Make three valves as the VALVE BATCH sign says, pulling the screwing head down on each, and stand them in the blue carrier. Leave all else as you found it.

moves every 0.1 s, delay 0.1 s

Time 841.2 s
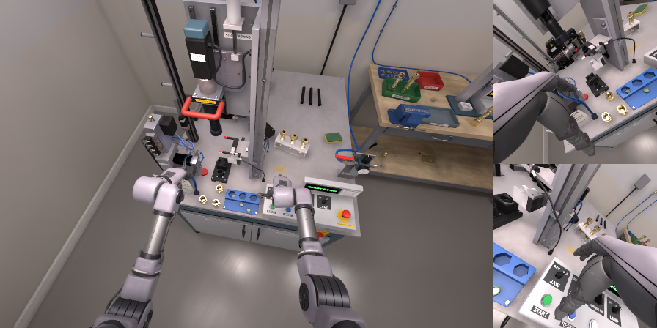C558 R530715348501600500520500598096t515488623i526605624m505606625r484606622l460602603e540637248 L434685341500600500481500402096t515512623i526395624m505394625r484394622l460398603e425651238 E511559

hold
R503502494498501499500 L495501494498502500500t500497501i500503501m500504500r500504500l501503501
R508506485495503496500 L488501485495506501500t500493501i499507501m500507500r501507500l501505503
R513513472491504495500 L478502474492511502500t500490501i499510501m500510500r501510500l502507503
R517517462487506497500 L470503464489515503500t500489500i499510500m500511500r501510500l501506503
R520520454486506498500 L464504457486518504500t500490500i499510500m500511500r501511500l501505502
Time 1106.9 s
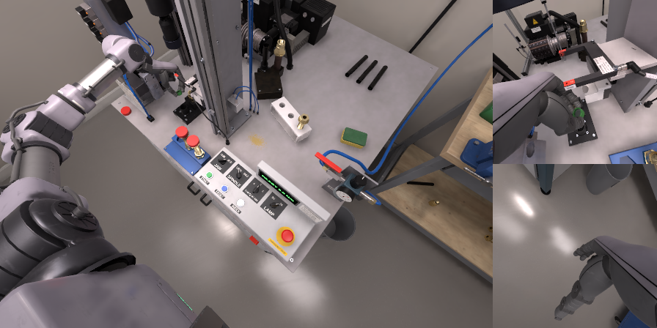C568 R551761144472571436551568553096t515488623i526606624m505606625r484606622l460602603e511644144 L432654394520594472440489421014t515471624i522440625m505442625r488457556l472460551e380600311 E540568

L506506516515518495500
L508510518515515499500
L512514517514511505500
L513517515513507511500
L511516511510504514500
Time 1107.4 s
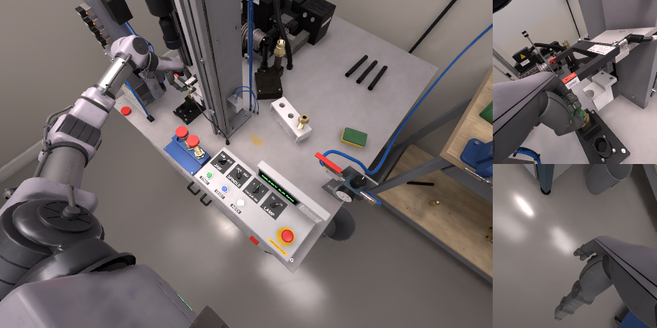C568 R551761144472571436551568553096t515488623i526606624m505606625r484606622l460602603e511644144 L436659403516598491420508441014t515471624i522440625m505442625r488457556l472460551e392608315 E540568

L509513507507502513500
L505512504504500509500
L502513501
L501510500
L500504500500500501500
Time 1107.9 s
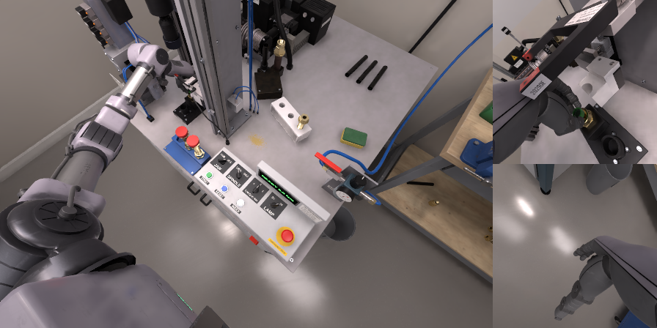C568 R551761144472571436551568553096t515488623i526606624m505606625r484606622l460602603e511644144 L439667406500600500417500444014t515471624i522440625m505442625r488457556l472460551e401616315 E540568

hold
hold
L500502501
L500503501501501499500
hold
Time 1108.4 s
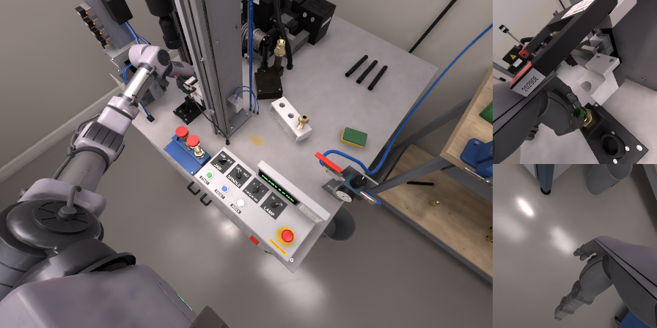C568 R551761144472571436551568553096t515488623i526606624m505606625r484606622l460602603e511644144 L439668407500600500417500444014t515471624i522440625m505442625r488457556l472460551e402616316 E540568

L500501500500500500500
hold
L500500500
Lt501491498i500505499m500504498
Lt500497499i500502499m500501499
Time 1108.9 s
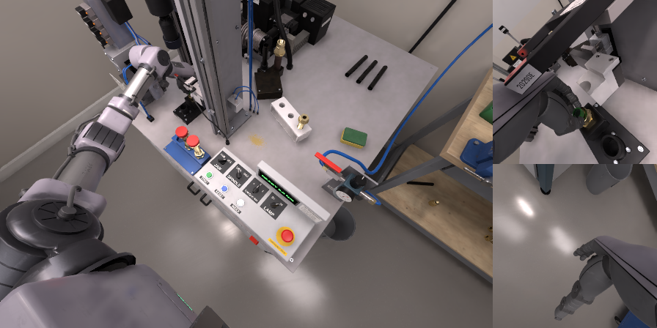C568 R551761144472571436551568553096t515488623i526606624m505606625r484606622l460602603e511644144 L439668407500600501417501444014t515471624i522440625m505442625r488457556l472460551e402616316 E540568

L500501500t500501500i500500499m500499500
Li500499500
Li500499500m500499500
Lt500501500i500499500m500499500
Lt500503500i500497500m500497500
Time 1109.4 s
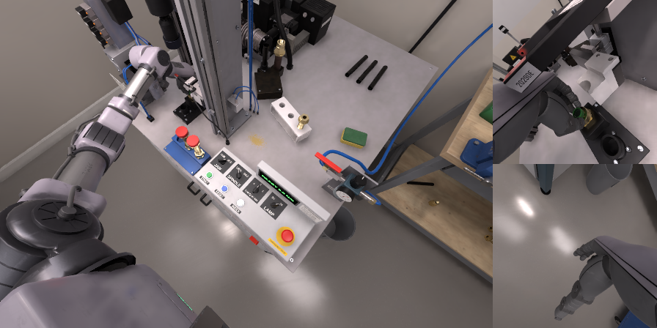C568 R551761144472571436551568553096t515488623i526606624m505606625r484606622l460602603e511644144 L439668407500600501417501444018t515472624i522439625m505441625r488457556l472460551e402616315 E540568

Lt500507500i501492500m500490500r500501503l500501502
Lt500509500i501489500m500487500r500502506l500501504
Li501490500m500488500r500502508l500501505
Ll500501505
Lt501500500r500501504l500501504
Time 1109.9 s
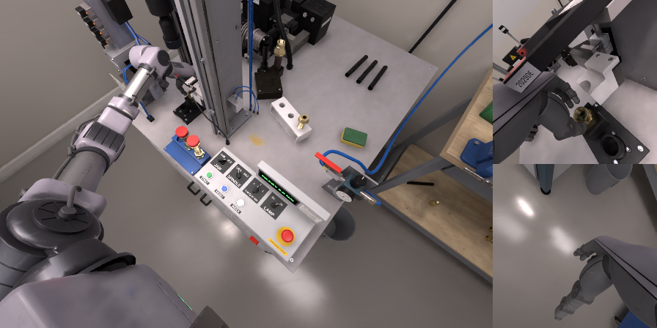C568 R551761144472571436551568553096t515488623i526606624m505606625r484606622l460602603e511644144 L439668407500600501417501444040t514481624i523427625m505427625r489460563l473461555e402616316 E540568

L500499500l500501504
L500492500r500500502
L499485500499499500500
L495486498496496496500
L490492493493494492500
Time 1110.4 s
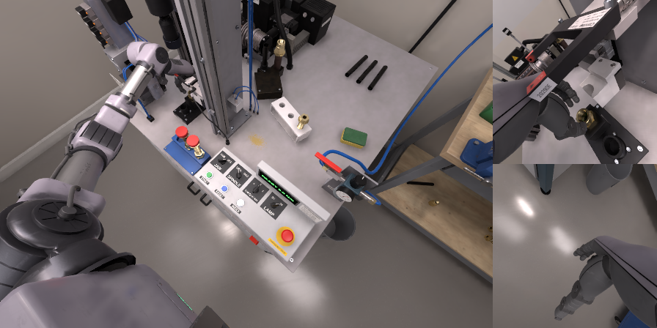C568 R551761144472571436551568553096t515488623i526606624m505606625r484606622l460602603e511644144 L439664407501600499418501443041t515481624i523426625m505425625r489460566l473462560e401615316 E540568

L482500483491496492500
L477503475492499492500
L477505471497504495500
L481505471501509498500
L487502473501511497500
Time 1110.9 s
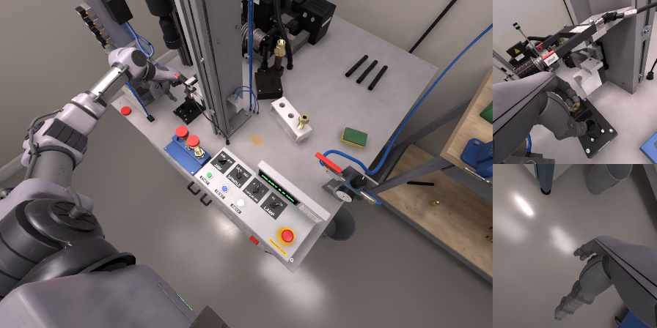C568 R550761144471571436551568553096t515488623i526606624m505606625r484606622l460602603e511644144 L429665395512599489418504442041t515481624i523426625m505425625r489460566l473462560e385606311 E540568

L491499475501513495500
L494494472501518493500
L498489466501523491500
L503485464502529489500
L507482464505533488500
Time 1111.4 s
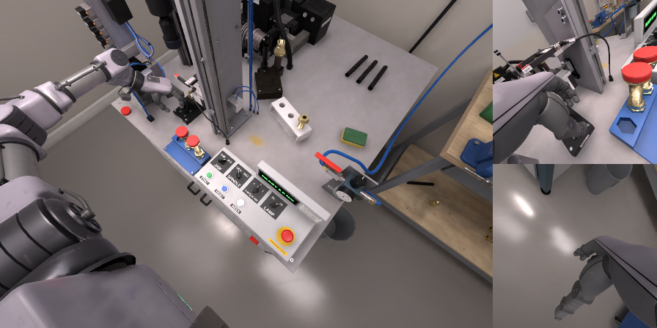C568 R551761144471571436551568553096t515488623i526606624m505606625r484606622l460602603e511644144 L426662379519597487405515472041t515481624i523426625m505425625r489460566l473462560e373591309 E540568

L511481466507534489500
L514482467508534491500
L519483470509534494500
L525484470511534498500
L532489472514532505500
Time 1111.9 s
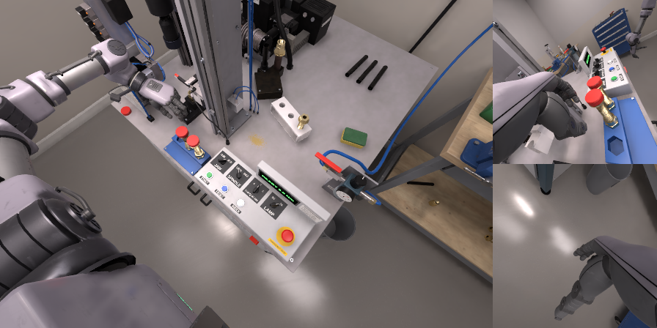C568 R551761144472571436551568553096t515488623i526606624m505606625r484606622l460602603e511644144 L434653361526596487411529535041t515481624i523426625m505425625r489460566l473462560e372585310 E540568

L538493473517528511500
L544498475520519513500
L546503477521510511500
L546505480521501507500
L545506485519492503500
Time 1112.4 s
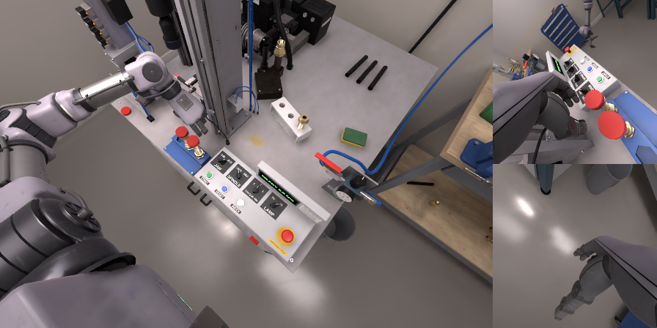C568 R551761144472571436551568553096t515488623i526606624m505606625r484606622l460602603e511644144 L455651349505599514428494569041t515481624i523426625m505425625r489460566l473462560e375595309 E540568

L544507490516484499500
L544508493512478495500
L544508498507472492500
L544508504503468489500
L543508509501467487500
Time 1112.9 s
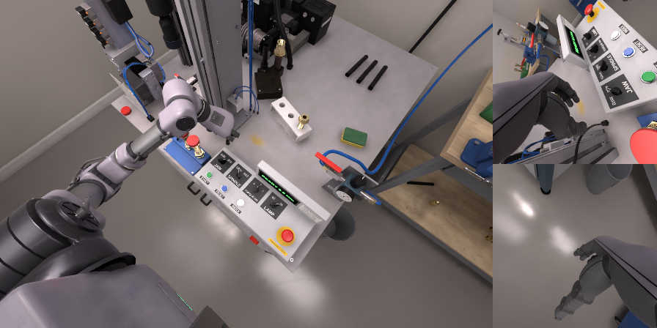C568 R551761144472571436551568553096t515488623i526606624m505606625r484606622l460602603e511644145 L479654346501593536407488534041t515481624i523426625m505425625r489460566l473462560e396632294 E540568

L542509513499467487500
L543509516498467487500
L544510520497467487500
L546511523495467487500
L548511525492468488500
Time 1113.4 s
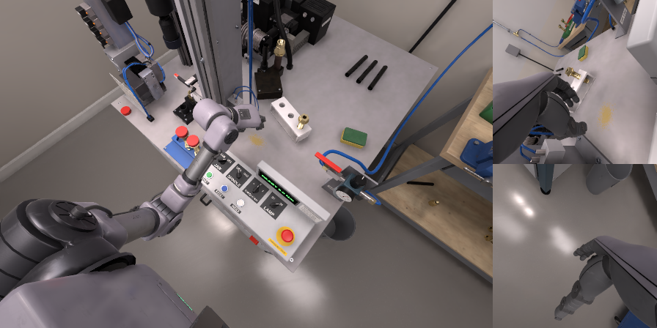C568 R551761144472571436551568553096t515488623i526606624m505606625r484606622l460602603e511644145 L502659354503595532405513472041t515481624i523426625m505425625r489460566l473462560e435650274 E540568

L549511528488470489500
L549511529484473488500
L550512530480474488500
L546513528479476490500
L542513524480480491500
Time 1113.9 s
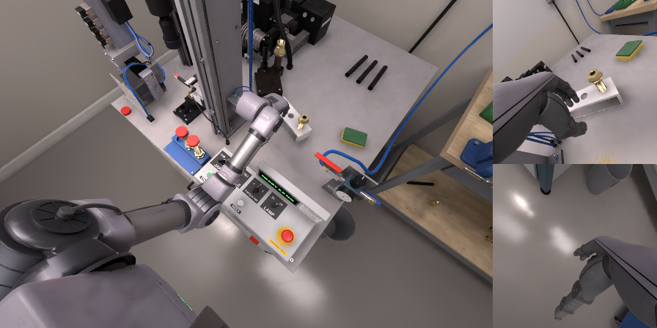C568 R551761144472571436551568553096t515488623i526606624m505606625r484606622l460602603e511644144 L529664368513599506437513424041t515481624i523426625m505425625r489460566l473462560e465642279 E540568

L535514517484484493500
L528514507489489496500
L521514499494495498500
L511510497498498499500
hold
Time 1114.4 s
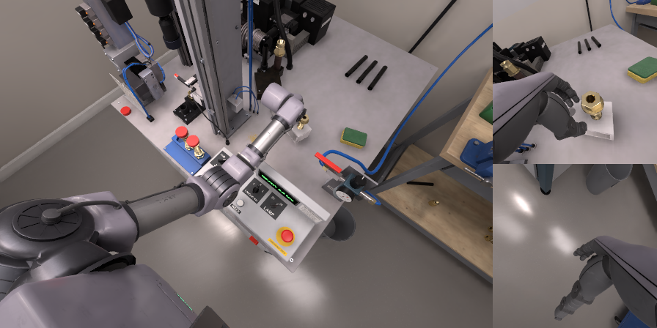C568 R551761144472571436551568553096t515488623i526606624m505606625r484606622l460602603e511644145 L546669373523597488455499411041t515481624i523426625m505425625r489460566l473462560e478631290 E540568

hold
hold
L500501500
hold
L505504497t500497500i500503500m500503500
L515511491t500495500i500505500m500505500
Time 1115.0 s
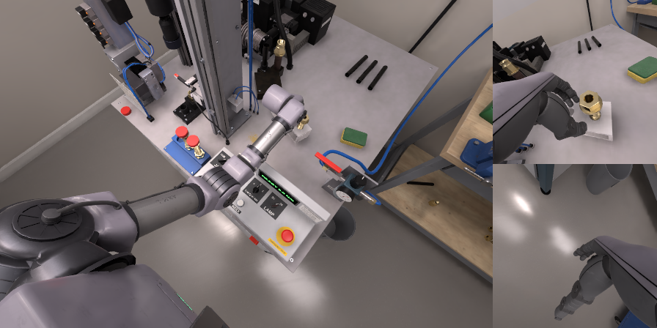C568 R551761144472571436551568553096t515488623i526606624m505606625r484606622l460602603e511644144 L546670372523597488455500411040t515481624i523426625m505425625r489460566l473462560e478631290 E540568

L519514488500501500500m500505500
L514510491t500496500i500505500m500505500
L507505496t500496500i500505500m500505500
Lt500496500i500505500m500505500
Lt500496500i500505500m500505500
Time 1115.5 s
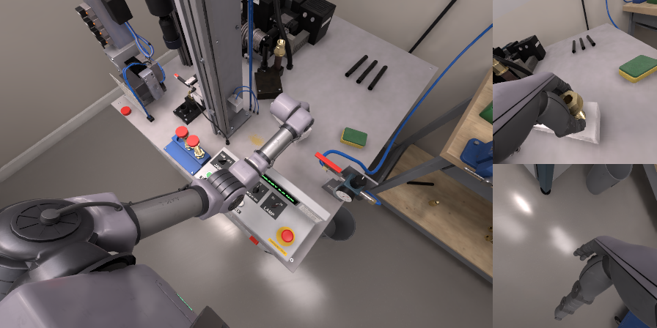C568 R551761144472571436551568553096t515488623i526606624m505606625r484606622l460602603e511644144 L553675368523597488454500411026t515474624i522433625m505433625r489460566l473462560e482629287 E540568

L500500500t500496500i500505500m500505500
Lt500496500i500505500m500505500
Lt499500500i500501500m500503500
Lt501486496i500506498m500506497r500500499l500500499
Lt503471489i499513495m500512494r500500497l500500497
Lt504466486i499516494m500515492
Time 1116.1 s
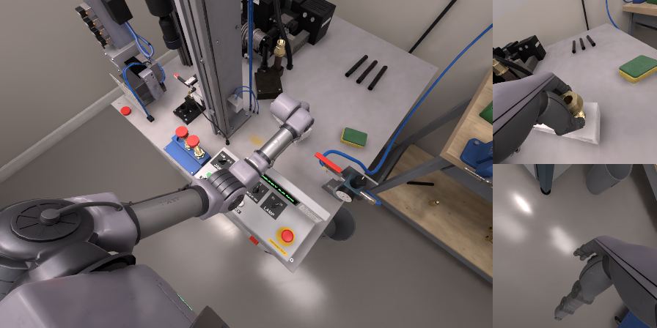C568 R551761144472571436551568553096t515488623i526606624m505606625r484606622l460602603e511644144 L553675368523597488454500411018t515471624i522438625m505439625r489460566l473462559e482629287 E540568

L500500500t504468487r500500497
Lt504467486i499517493m500516492r500500497l500500498
Li499518493l500500498
Lt504466485m500517492r500500497l500500498
Lt505465484r500499497l500500498
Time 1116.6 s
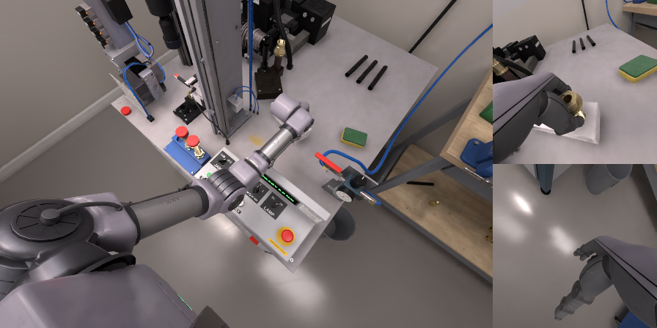C568 R551761144472571436551568553096t515488623i526606624m505606625r484606622l460602603e511644144 L553675368523597488454500411016t515469624i522439625m505439625r489460561l473462555e482629287 E540568

L500498500i498519492m500518491l500499498
L500495500t505464483r500499497l500499498
L500489500l500499498
L501485501
L501483501i498520492m500519490r500499499l500499498
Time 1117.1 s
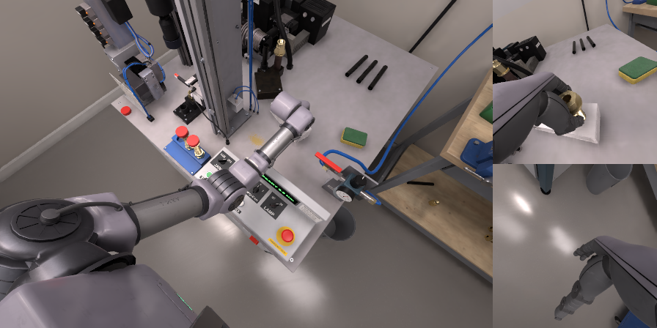C568 R551761144472571436551568553096t515488623i526606624m505606625r484606622l460602603e511644145 L553672368523597488454500411015t515469624i522439625m505439625r488458557l473461552e482629287 E540568

L500484501
L500484501
L500485500
L500485500
L500485500
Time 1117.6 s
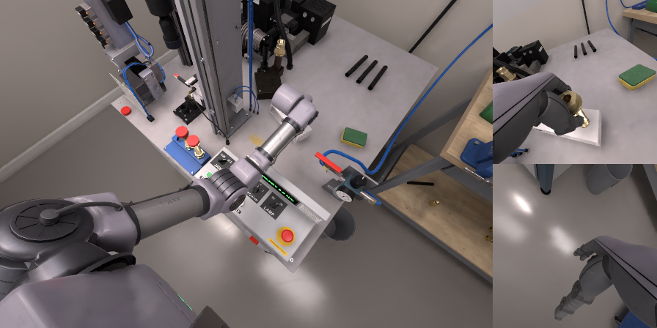C568 R551761144472571436551568553096t515488623i526606624m505606625r484606622l460602603e511644144 L553664368523597488455500411015t515469624i522439625m505439625r488458556l472460551e483629287 E540568

L500483500
L495483497501502501500
L486483492502506503500
L472485485504512505500
L459485478507518507500
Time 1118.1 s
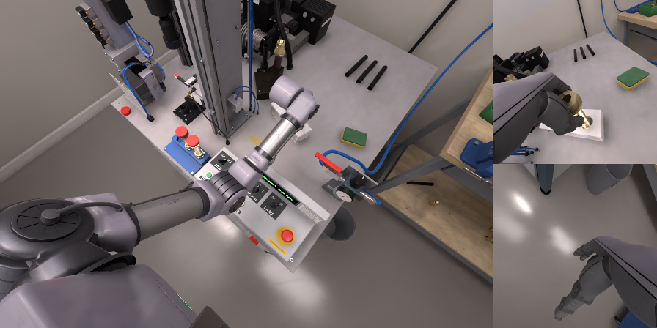C568 R551761144472571436551568553096t515488623i526606624m505606625r484606622l460602603e511644144 L548656366520597489449501414015t515469624i522439625m505439625r488458556l472460551e483629286 E540568

L450488473508521509500
L446490471509523510500
L444492471509524510500
L443493472508524510500
L441494473506526511500
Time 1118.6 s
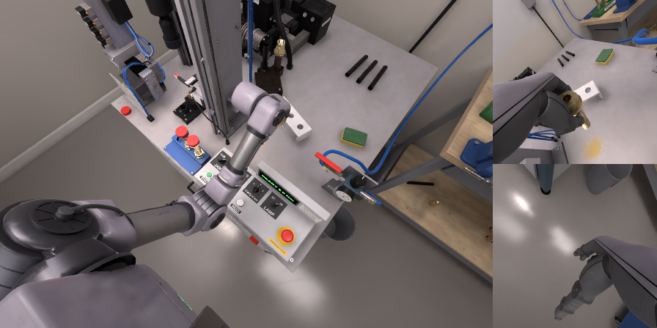C568 R551761144471571436551568553096t515488623i526606624m505606625r484606622l460602603e511644145 L520650352502600502419503441015t515469624i522439625m505439625r488458556l472460551e469641277 E540568

L440495475504527512500
L441495478503529513500
L438495480502531515500t506464483
L439496487500532516500
L442497495499533517500
